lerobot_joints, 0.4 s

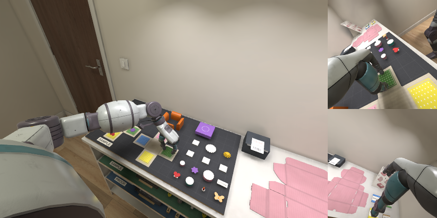R joints 80 70 -32 111 -107 94 -150, 631 -441 534, 0 0 -100, 100 0 0, 119, tips 21 -14 152, 30 130 154, 6 130 155. L joints 38 62 -37 96 98 -65 -68, 569 369 39, 0 0 -100, -17 99 0, 20, tips 21 -29 154, 23 -82 156, 9 -56 78. Torso joints 533. Base. Head 39 37. Camera 141 55 724, 62 51 -60, 63 -77 0
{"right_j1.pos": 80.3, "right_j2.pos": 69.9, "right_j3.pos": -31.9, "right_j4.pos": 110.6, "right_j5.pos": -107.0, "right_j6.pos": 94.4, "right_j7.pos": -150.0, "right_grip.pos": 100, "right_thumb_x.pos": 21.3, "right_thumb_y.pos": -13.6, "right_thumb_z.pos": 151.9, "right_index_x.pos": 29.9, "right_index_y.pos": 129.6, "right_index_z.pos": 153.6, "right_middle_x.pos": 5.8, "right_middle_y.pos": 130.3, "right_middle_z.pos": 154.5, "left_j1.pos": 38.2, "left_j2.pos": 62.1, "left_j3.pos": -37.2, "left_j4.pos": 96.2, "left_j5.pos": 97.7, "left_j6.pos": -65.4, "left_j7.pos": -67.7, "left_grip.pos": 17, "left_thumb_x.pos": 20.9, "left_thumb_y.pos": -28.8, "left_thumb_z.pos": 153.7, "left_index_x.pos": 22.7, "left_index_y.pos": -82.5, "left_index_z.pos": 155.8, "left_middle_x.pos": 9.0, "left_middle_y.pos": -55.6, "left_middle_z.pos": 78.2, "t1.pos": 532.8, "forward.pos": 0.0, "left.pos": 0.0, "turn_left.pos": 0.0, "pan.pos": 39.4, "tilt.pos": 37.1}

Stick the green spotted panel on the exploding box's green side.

{"right_j1.pos": 80.3, "right_j2.pos": 69.9, "right_j3.pos": -31.9, "right_j4.pos": 110.6, "right_j5.pos": -107.0, "right_j6.pos": 94.4, "right_j7.pos": -150.0, "right_grip.pos": 100, "right_thumb_x.pos": 21.2, "right_thumb_y.pos": -13.5, "right_thumb_z.pos": 151.9, "right_index_x.pos": 30.0, "right_index_y.pos": 129.5, "right_index_z.pos": 153.6, "right_middle_x.pos": 5.7, "right_middle_y.pos": 130.2, "right_middle_z.pos": 154.5, "left_j1.pos": 37.9, "left_j2.pos": 61.8, "left_j3.pos": -37.3, "left_j4.pos": 95.9, "left_j5.pos": 97.5, "left_j6.pos": -65.2, "left_j7.pos": -68.1, "left_grip.pos": 4, "left_thumb_x.pos": 22.1, "left_thumb_y.pos": -43.4, "left_thumb_z.pos": 150.7, "left_index_x.pos": 24.8, "left_index_y.pos": -67.2, "left_index_z.pos": 151.9, "left_middle_x.pos": 9.0, "left_middle_y.pos": -55.6, "left_middle_z.pos": 78.1, "t1.pos": 532.8, "forward.pos": 0.1, "left.pos": -0.2, "turn_left.pos": 0.0, "pan.pos": 39.3, "tilt.pos": 37.1}
